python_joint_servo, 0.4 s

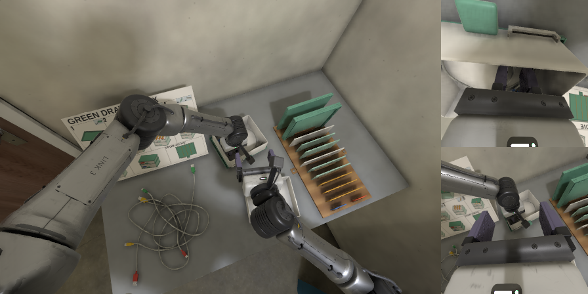R joints 24 27 -62 129 -19 -65 -127, 439 -14 267, 87 39 -32, 41 -91 -1, 85. L joints 72 9 -121 62 89 -51 -80, 551 67 25, 0 0 -100, -67 75 0, 24. Torso joints 576. Base. Head 17 66. Camera 217 18 802, 39 12 -91, 29 -96 0
right.servo_j([0.412, 0.463, -1.079, 2.250, -0.326, -1.130, -2.212])
right.gripper.move(0.085)
left.servo_j([1.250, 0.161, -2.117, 1.076, 1.545, -0.899, -1.399])
left.gripper.move(0.024)
torso.move(0.576)
base.move(0.000, 0.000, 0.000)
head.move(0.299, 1.151)

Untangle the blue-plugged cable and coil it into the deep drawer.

left.servo_j([1.251, 0.160, -2.116, 1.076, 1.547, -0.901, -1.398])
left.gripper.move(0.000)
